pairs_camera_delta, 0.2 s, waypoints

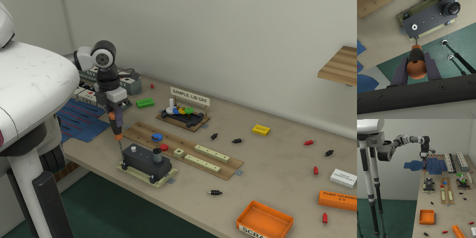R -197 4 1274, 7 84 54, 66 37 -65, 31. Camera 892, -6 -84 -55

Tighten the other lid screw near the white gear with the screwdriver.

position x=+1 y=-6 z=-5 rotation rx=-2.3 ry=-25.2 rz=-16.2 grip=-9
